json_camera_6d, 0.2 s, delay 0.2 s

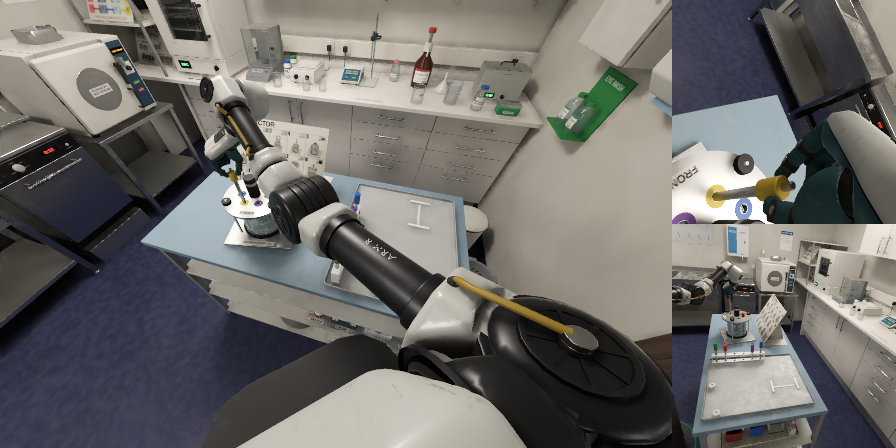R -303 -148 649, -6 48 87, -96 21 -19, 7, tips 15 31 124, 15 61 125, 7 45 63, -10 43 56, -22 42 51. Base. Head -25 50. Camera 688, 0 -64 -77
{"arm": {"position": [-0.303, -0.148, 0.649], "rotation": [0.277, 0.848, -0.451, -0.959, 0.213, -0.189], "gripper": 0.007, "thumb": [0.015, 0.031, 0.124], "index": [0.015, 0.061, 0.125], "middle": [0.007, 0.045, 0.063], "ring": [-0.010, 0.043, 0.056], "little": [-0.022, 0.042, 0.051]}, "base": [0.000, 0.000, 0.000], "head": [-0.437, 0.871]}

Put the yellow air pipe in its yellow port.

{"arm": {"position": [-0.302, -0.127, 0.673], "rotation": [0.277, 0.848, -0.451, -0.959, 0.213, -0.188], "gripper": 0.000, "thumb": [0.016, 0.045, 0.120], "index": [0.018, 0.047, 0.121], "middle": [0.007, 0.045, 0.062], "ring": [-0.010, 0.043, 0.056], "little": [-0.021, 0.041, 0.051]}, "base": [0.000, 0.000, 0.000], "head": [-0.435, 0.872]}
